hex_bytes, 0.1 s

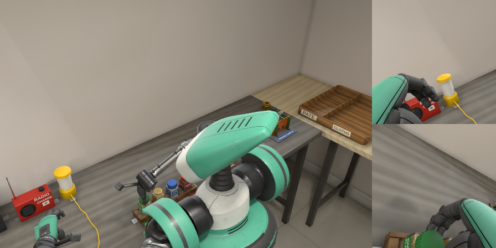R -183 1027 972, 1 100 -1, -24 1 97, 35, tips 14 21 124, 24 71 125, 6 72 125, -10 42 56, -22 42 51. L -422 911 735, 8 80 60, 46 50 -73, 60, tips 15 -9 124, 24 -84 126, 6 -84 125, -10 -40 66, -22 -39 60. Base. Camera 1130, 0 56 83, 100 0 0

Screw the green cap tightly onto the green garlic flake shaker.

8008008007FB8058AAC97800800800800800800800800800800800800800800800800800800800800800611800800800800800800800800800800800800800800800800800800
